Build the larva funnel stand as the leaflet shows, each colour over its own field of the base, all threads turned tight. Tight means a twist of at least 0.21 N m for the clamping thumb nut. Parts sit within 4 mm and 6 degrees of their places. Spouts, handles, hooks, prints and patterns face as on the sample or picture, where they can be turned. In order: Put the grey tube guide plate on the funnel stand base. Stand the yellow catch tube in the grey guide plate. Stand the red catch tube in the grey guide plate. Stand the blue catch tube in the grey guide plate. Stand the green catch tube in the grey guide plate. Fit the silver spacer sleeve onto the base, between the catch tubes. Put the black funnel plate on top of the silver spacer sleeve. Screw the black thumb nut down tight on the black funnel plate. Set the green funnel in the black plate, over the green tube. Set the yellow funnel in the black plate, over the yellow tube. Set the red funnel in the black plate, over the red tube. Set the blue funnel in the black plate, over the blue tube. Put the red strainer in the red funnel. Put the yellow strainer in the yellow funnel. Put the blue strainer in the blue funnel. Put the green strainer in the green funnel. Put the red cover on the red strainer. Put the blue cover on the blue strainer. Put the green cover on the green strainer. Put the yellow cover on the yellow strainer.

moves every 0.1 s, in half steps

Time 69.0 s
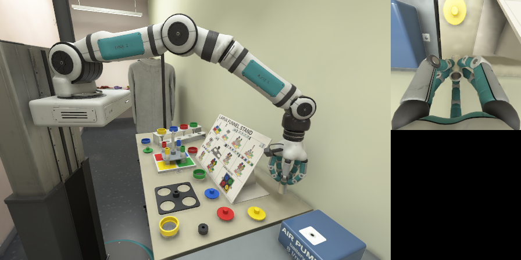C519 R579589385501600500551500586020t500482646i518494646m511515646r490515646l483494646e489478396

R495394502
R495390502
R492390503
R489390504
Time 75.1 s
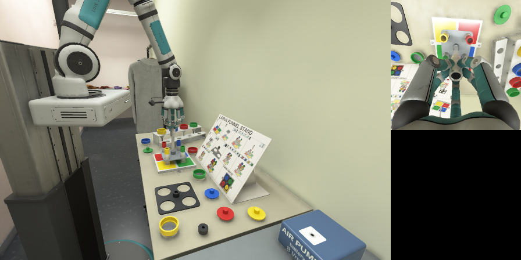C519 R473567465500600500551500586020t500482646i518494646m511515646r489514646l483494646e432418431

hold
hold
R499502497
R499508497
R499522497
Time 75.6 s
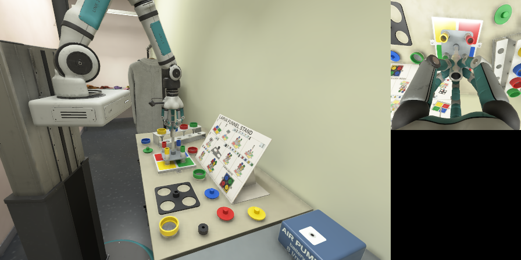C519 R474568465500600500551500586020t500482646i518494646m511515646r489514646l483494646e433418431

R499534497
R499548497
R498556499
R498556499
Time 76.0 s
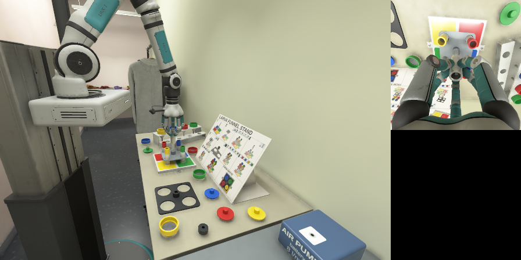C519 R474579465500600500551500586020t500482646i518494646m511515646r489514646l483494646e440423437

R497550496
R497536496
R497522496
R497512496
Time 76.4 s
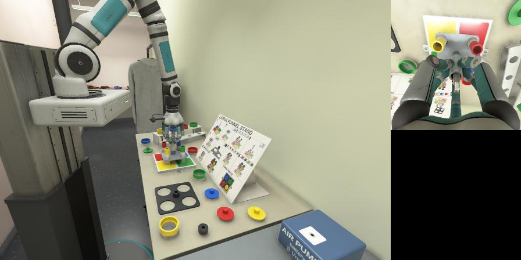C519 R473587465500600500551500586020t500482646i518494646m511515646r489514646l483494646e446429442

R499504497
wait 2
Rt500506498i491503496m496493497r505494497l507502497
Rt500499500i499500500m500499500r500499500l501500500
Ri501500500m500501500r499500500l499500500
R496498498m500500499r500500499
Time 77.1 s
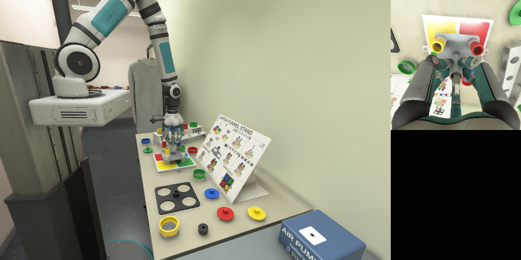C519 R473588465500600500551500586024t500480646i519493646m512516646r488516646l482494647e447429443

R496496498t500500499i500500499m500500499r500501499l499500499
R499494497t500499499i501500499m501501499r499501499
R499482497t500496500i504499500m503503500r498503500l496499500
R499468497i504499500m503503500l497499500
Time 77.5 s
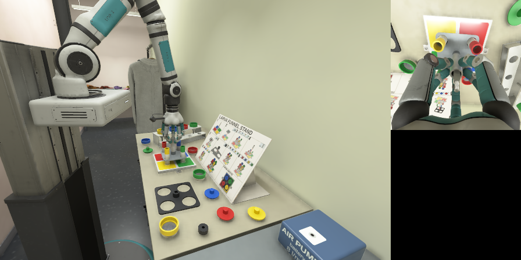C519 R474586465500600500551500586029t500477646i522493646m514518646r487518646l479493646e446428442

R498452499i502499500m502502500r498502500l497499500
R496442498i501500500m501501500r499502500l497499500
R497438496t500499501i501500501m500501501r499502501
R499440497m500501501
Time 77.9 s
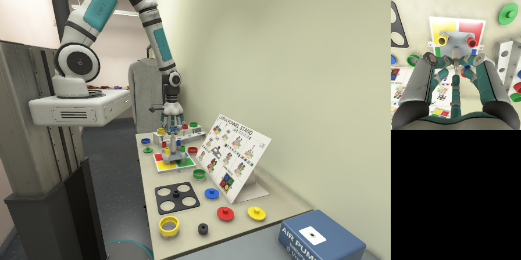C519 R473573465500600500551500586033t500475646i524492646m515520646r486520646l476492646e438421435

R499452497
R498464499
R498478499
R499488497
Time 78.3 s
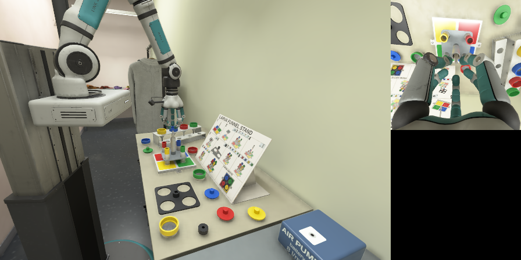C519 R473567465500600500551500586034t500475647i524492647m515520647r485521647l476492646e432417430

Rt500499500
hold
hold
B497502500
B491509500
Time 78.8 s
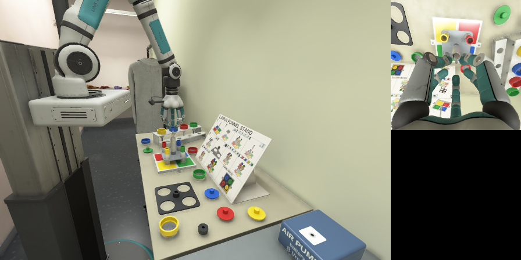C519 R473566465500600500551500586035t500474647i524492647m515520647r485521647l476492646e431417430

B483517500
B479521500
B481518500
B489511500
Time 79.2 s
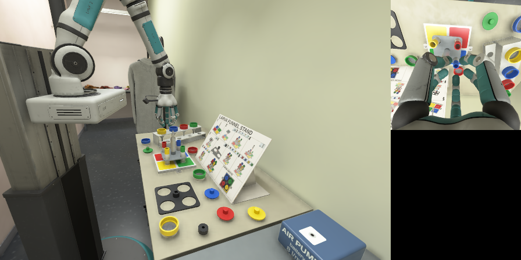C519 R464566473500600500551500586035t500474647i524492647m515520647r485521647l476492646e423417438

hold
hold
hold
R499498502
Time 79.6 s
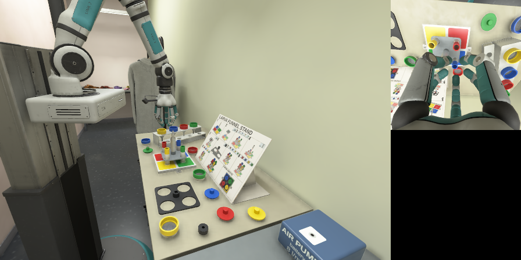C519 R464566472500600500551500586035t500474647i524492647m515520647r485521647l476492646e422417438

hold
hold
hold
hold
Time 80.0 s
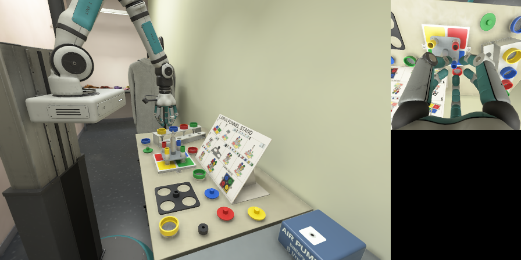C519 R464566473500600500551500586035t500474647i524492647m515520647r485521647l476492646e422417438

hold
hold
R499496497i501499500m501501500r499501500l499500501
R499492493
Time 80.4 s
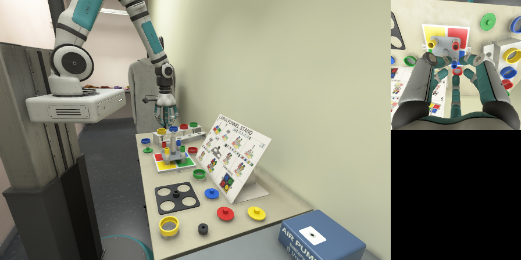C519 R464566473500600500551500586036t500474647i524492647m515521647r485521647l475492647e422417438

R502488481l499500500
R507490468
R512498448
R516508430
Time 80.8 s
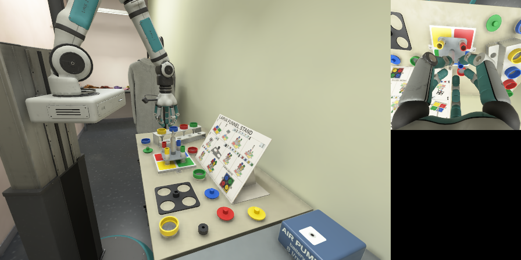C519 R466565466500600500551500586037t500474647i525492647m516521647r485522647l475492646e421416434

R520520417
R523530411
R522536408
R519538409
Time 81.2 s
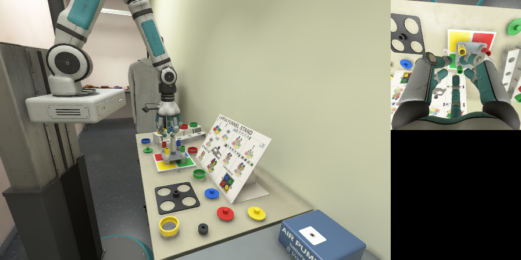C519 R471571448500600501551500586037t500474647i525492647m516521647r485522647l475492646e428417429

R521540410
R521542410
R521544410
R520544412
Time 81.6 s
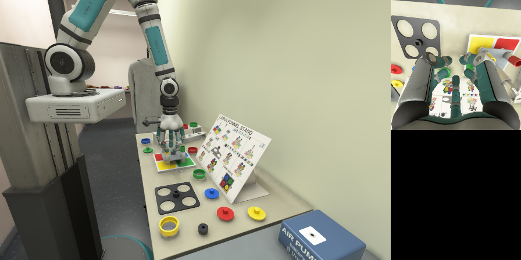C519 R476582426500600501551500586037t500474647i525491647m516521647r484522647l475492646e440422422

R520546412
R520548412
R521552415
R519554420
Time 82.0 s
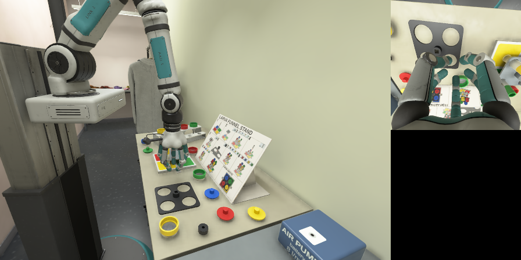C519 R481593407500600501551500586037t500474647i525491647m516521647r484522647l475492646e452431411

R516554430
R514552440
R510544456
R504534473
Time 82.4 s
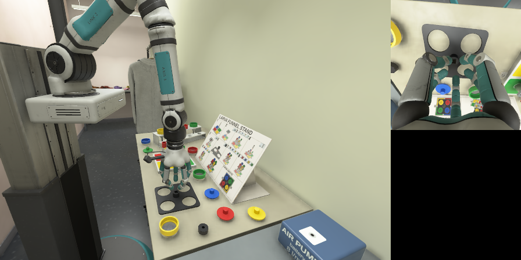C519 R484604396500600500551500586037t500474647i525491647m516521647r484522647l475492646e460441401

R502520487
R500510496
hold
R498502499
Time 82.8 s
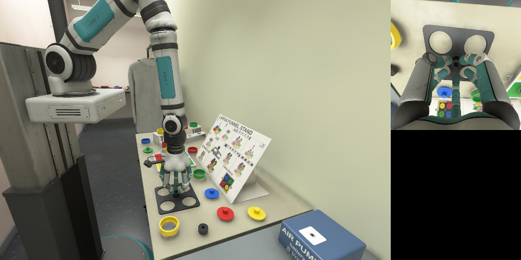C519 R484606395500600500551500586037t500474647i525491647m516521647r484522647l475492646e462444399

hold
hold
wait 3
R497498501
hold
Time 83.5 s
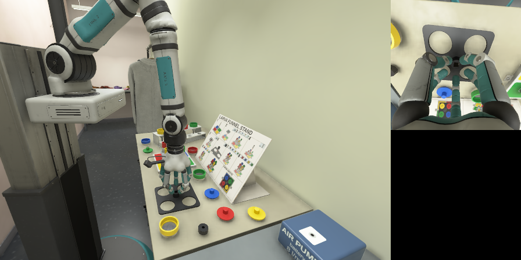C519 R484606395500600500551500586037t500474647i525491647m516521647r484522647l475492646e463444399

hold
hold
R497502501
R497506501
R497512501
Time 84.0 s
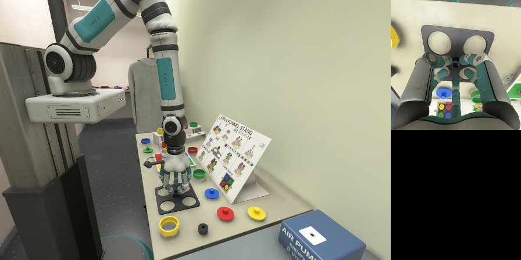C519 R484607395500600500551500586037t500474647i525491647m516521647r484522647l475492646e463445400

R497516501t500502500i498501500m499499500r501498500l501500500
R497520501i499501500l502500500
R498520499t500505498i494502497m496495497r504494497l506502498
R498514499t500502500i498501500m499499500r501499500l501500500
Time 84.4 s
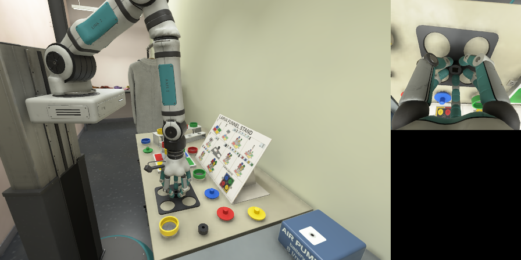C519 R484612395500600500551500586029t500478646i522493645m514519645r487518646l478493646e466449399

R498508499t500501500i499500500r501499500
Rt500505498i493502497m496494497r504494497l507502497
Rt500499500i500500501m500500501r500500501l500500501
Rt500501500i499500500m499500500r500499500l500501500
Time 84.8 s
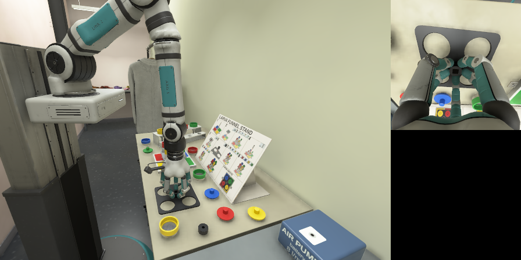C519 R484613395500600500551500586025t500479646i519494645m512516645r488516645l480493645e466450399

Rt500504498i495502498m497496498r504495497l505502498
Rt500511495i487505493m492489493r509488492l513504493
Rt500513493i483506490m490486490r511485490l517505490
Rt500508496i490503494m494492495r506490494l510503495
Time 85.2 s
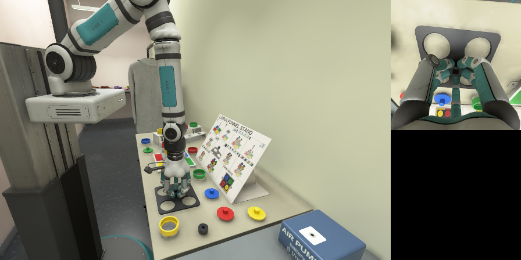C519 R484613395500600500551500586020t500481645i517494644m511515644r489515645l482494644e466450399

hold
Ri490503495
hold
hold
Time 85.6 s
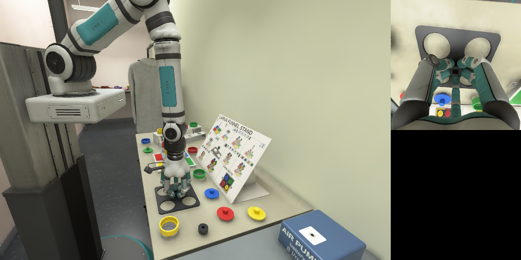C519 R484613395500600500551500586021t500481645i517494645m511515644r489515645l482494644e466450399

R498494499
R498488499
R497474501
R497458505
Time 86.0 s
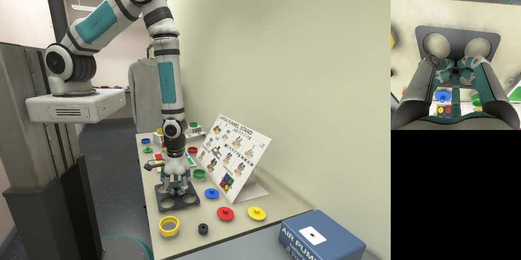C519 R484610395500600500551500586021t500481645i517494645m511515644r489515645l482494644e465447399

R496440513
R494424522
R492416536t500509495i488503493m494491494r507489493l512503493
R491414551500498500500t500510495i486504492m492489493r508487492l514504492
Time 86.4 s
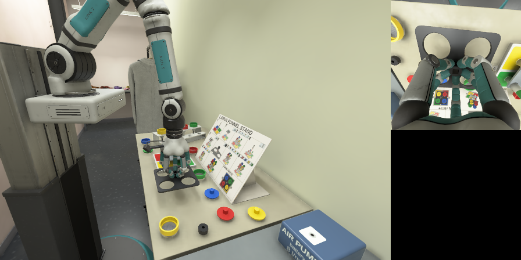C519 R483595401500600500551500586021t500481645i517494645m511515644r489515645l482494644e454434405

R490420562t500512494i484505491m491488492r510486491l515505491
R488428570
R488434576
R485440582502498501500
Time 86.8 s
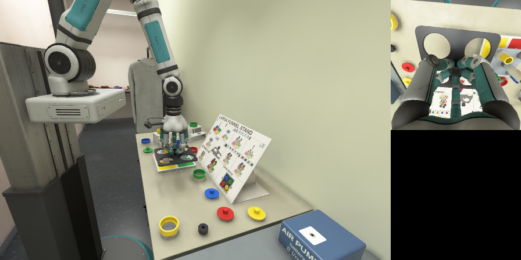C519 R480577418501600499550500587020t500482645i517494644m510515644r489515645l482495644e440422416

R485446586
R484452588
R485456591
R484458592502498501500
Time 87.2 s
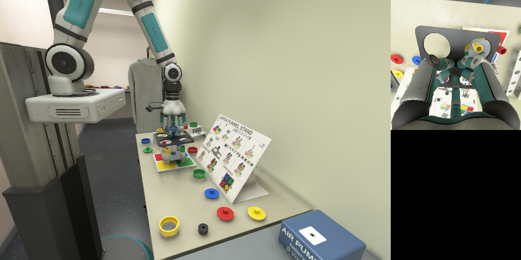C519 R478568436500600499549500587020t500482645i517494644m510515644r489515645l482495644e428417423

R486464593
R486472593
R487486587
R488500576502498501500
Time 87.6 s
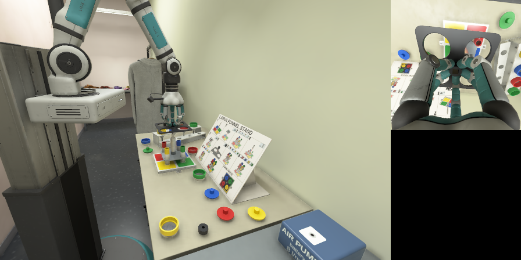C519 R474562458500600499548500587020t500482645i517494644m510515644r489515645l482495644e422415430

R491512556
R495520533
R497516514
R496510503
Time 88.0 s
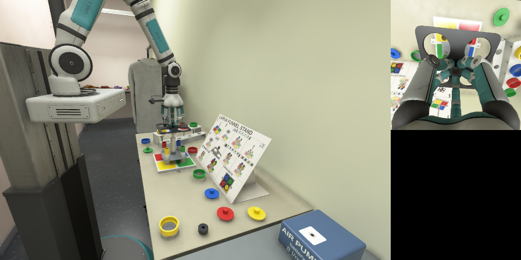C519 R473565465500600500548500588020t500482645i517494644m510515644r489515645l482495644e425418435

R498504499r509485490l515504491
R498502499
hold
hold
R497498496
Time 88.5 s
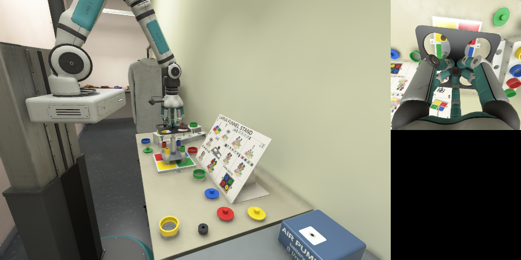C519 R473566465500600500548500588020t500482645i517495644m510515644r489515645l482494644e426418435

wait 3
R499498497
hold
hold
R497498496t500512493i484504490m492488492
R497502496
R497506496
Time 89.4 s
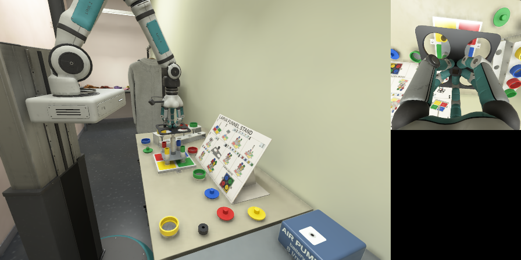C519 R473567465500600500548500588020t500482645i517494644m510515644r489515645l482494644e426418435

R497508496500498500500
R497510496
R499510497
R499508497
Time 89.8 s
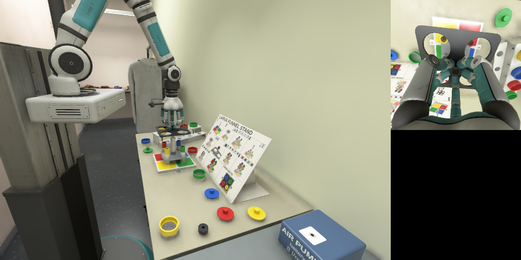C519 R473569465500600500547500588020t500482645i517494644m510515644r489515645l482494644e428419437

R499508497
R499508497
R499508497
R496508498
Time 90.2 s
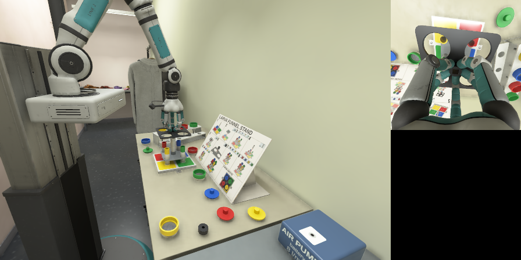C519 R473571465500600500547500588020t500482645i517494644m510515644r489515645l482494644e430420438

R496508498
R499508497i485503491
R499508497
R499508497
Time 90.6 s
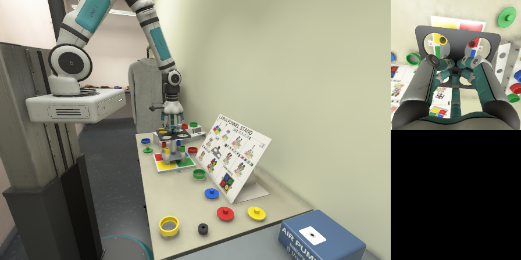C519 R473574465500600500547500588020t500482645i517494644m510515644r489515645l482494644e432421439

R496508498
R496508498
R499508497
R499508497
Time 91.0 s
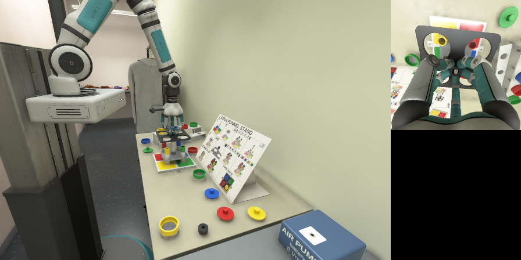C519 R473576465500600500547500588020t500482645i517494644m510515644r489515645l482494644e434423440

R497508496
R497510496
R497510496
hold
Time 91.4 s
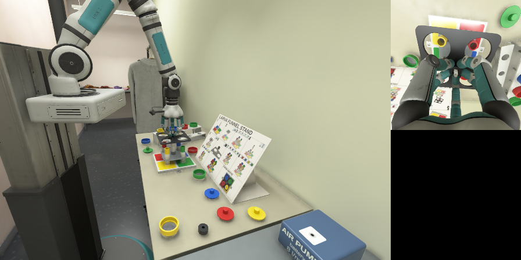C519 R473578465500600500547500588020t500482645i517494644m510515644r489515645l482494644e435424441

R497500496
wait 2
Rt500508496i490502495m495492496r506490494l510503495
Rt500502499i497501499m499498499r502498499l502501499
R497496496t500499500i501500500m500501500r500501500l499500500
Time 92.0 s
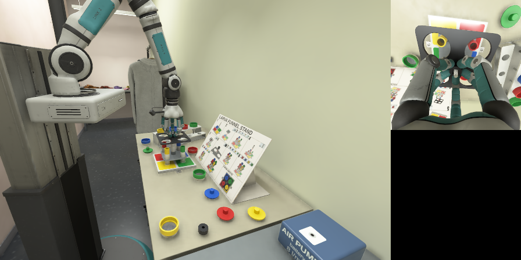C519 R473579465500600500547500588021t500481645i517494645m511515644r489515645l481494645e435424441

hold
R497494496t500499499i500499499m500500499r500500499
R499490497i500499499m501500499r499500499l499499499
R499474497t500498500i501499499m501500499
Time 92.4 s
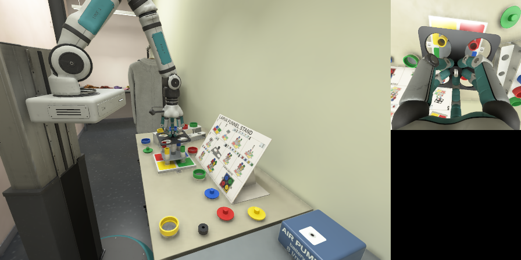C519 R473578465500600500547500588025t500480645i519494645m511517644r488517645l480494645e435424441

R500456496i501499500l499499500
R501442485500496500500t500498501i502499501m501501501r499501501
R507442468500490500500t500496501i505499502m503504502r497504501l496499502
R517462442500486500500t500494501i506498502m504505502r497505501l495498502
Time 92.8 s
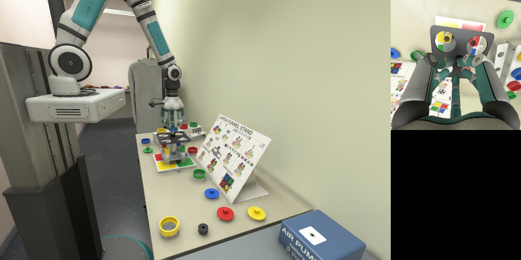C519 R474567462500600500544500590029t500477645i521493645m513518645r486518645l478493645e427418434

R524486418500482500500t500495501i506499501r497505501
R530506406500480500500i504499501m502503501l497499501
R530518401500478500500
R529524399498476499500
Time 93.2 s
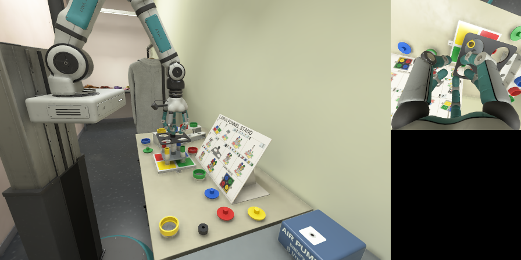C519 R480567442500600501530499595039t500472646i527491646m516522646r484523646l474491646e429417426

R529526399498476499500l499500500
R531528399498474499500t500499500
R531530399498474499500
R531530399498474499500
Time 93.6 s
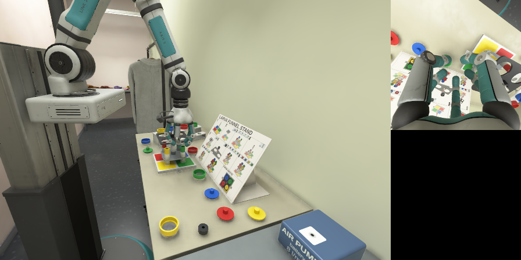C519 R487573421500600501511499599040t500472646i527491647m516522646r484523646l473491646e438421417

R531532399498474499500
R528532400498474499500
R528532400498474499500
R530534401498472499500
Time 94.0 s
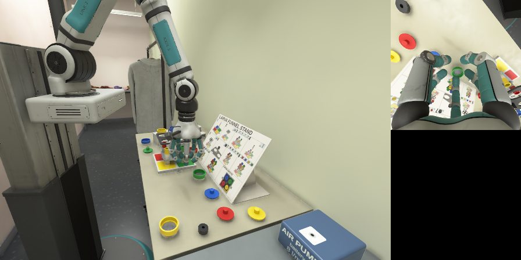C519 R494580399500600501491499600040t500471646i527491647m516522646r484523646l473491646e447428406

R532536402498474499500
R529538403498476499500
R528540405498476499500
R527544407498476499500
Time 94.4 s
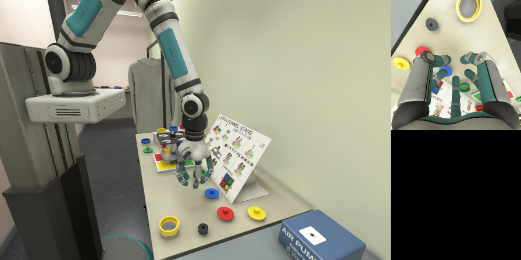C519 R501589377499600500472499596040t500471646i527491647m516522646r484523646l473491646e455437394

R528548411499478497500
R525550421499480497500
R520552432498484499500
R513548451498488499500
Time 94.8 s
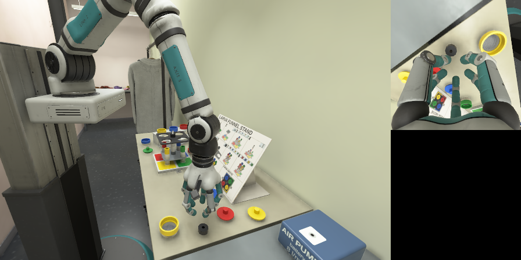C519 R507600360500600500458500591040t500471646i527491647m516522646r484523646l473491646e461450382

R508538470500492500500
R503524488
R499512497498498499500
R498504499
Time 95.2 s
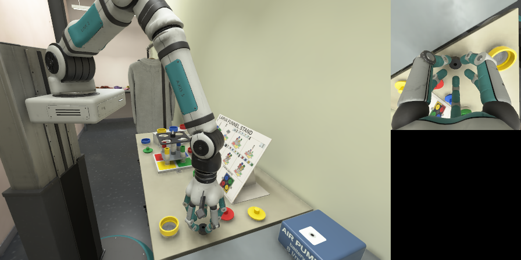C519 R508607355500600500454500589040t500471646i527491647m516522646r484523646l473491646e463456379

hold
R500500500
hold
hold
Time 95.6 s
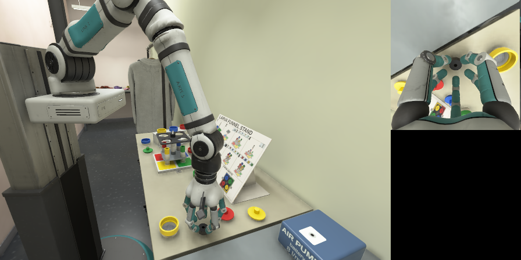C519 R508607355500600500454500589040t500471646i527491647m516522646r484523646l473491646e463456379

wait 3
R498498504
hold
hold
R497496501
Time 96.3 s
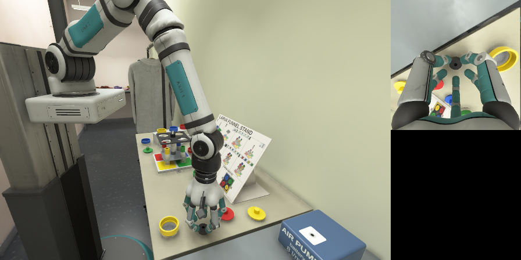C519 R508607356500600500454500589040t500471646i527491647m516522646r484523646l473491646e463456379

hold
hold
R499502502
R499506502
